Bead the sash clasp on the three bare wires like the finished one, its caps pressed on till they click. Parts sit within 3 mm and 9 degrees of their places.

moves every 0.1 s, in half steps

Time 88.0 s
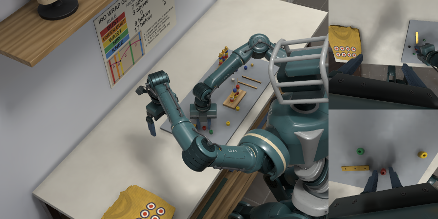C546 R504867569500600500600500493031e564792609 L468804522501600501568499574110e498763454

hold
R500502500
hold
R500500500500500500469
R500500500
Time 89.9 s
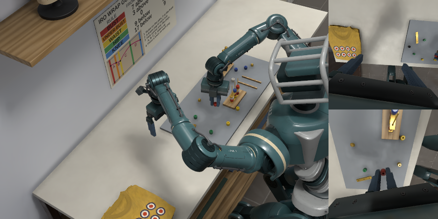C546 R519846586499600500595501468016e581778621 L468804522501600501568499574110e498763454

R560456567499526498500
R560458567502524499500e577476533
R560460567502524499500e578478529
R557466564499524498500e575486525
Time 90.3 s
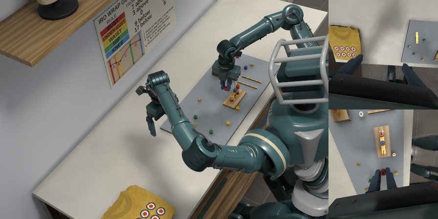C546 R532837600499600500588501452016e598773629 L468804522501600501568499574110e498763454

R547476553499520498500
R533488538500514500500
R516496518
R506500506
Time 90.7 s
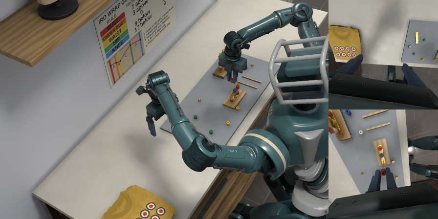C546 R538835606500600500583500444016e608773632 L468804522501600501568499574110e498764454

hold
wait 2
R500516500
R500532500
R501538502
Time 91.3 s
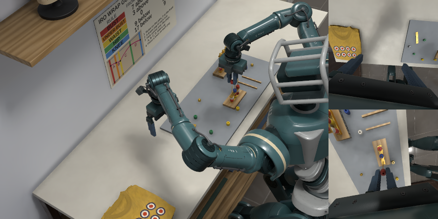C546 R538838606500600500583500445016e607774633 L468804522501600501568499574110e498763454

R500532500
R500538500
R498552501
R500558500e487516506
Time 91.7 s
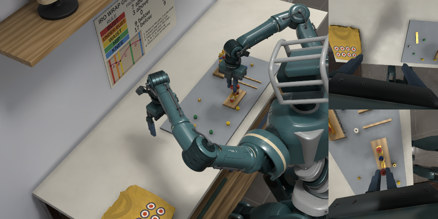C546 R538846606500600500583500445016e606778635 L468804522501600501568499574110e498763454

R500556500
R500538500
R500524500
R500508500
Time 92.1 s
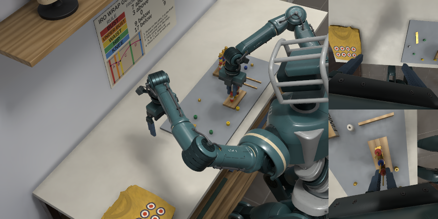C546 R538855606500600500583500445016e604780636 L468804522501600501568499574110e498763454

hold
R500500500
hold
R500500500500500500516
hold
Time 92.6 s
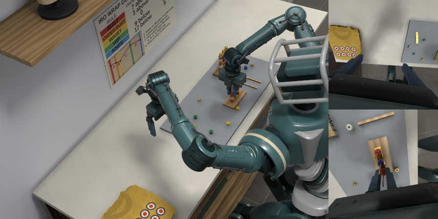C546 R538855606500600500583500445018e604780636 L468804522501600501568499574110e498763454

hold
hold
R500496500
R500470500
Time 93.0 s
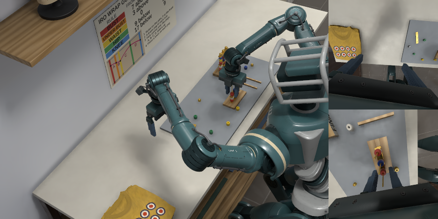C546 R538855606500600500583500445032e604780636 L468804522501600501568499574110e498763454

R499442498
R498430486
R495440470
R487478443e469476474
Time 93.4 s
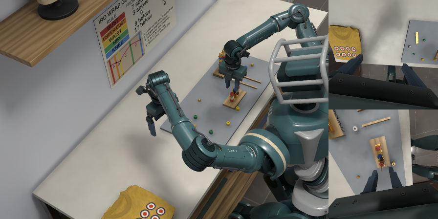C546 R537843603499600500583500445032e605776633 L468804522501600501568499574110e498763454

R480518420e446484468
R480546408
R480554408
R482558413
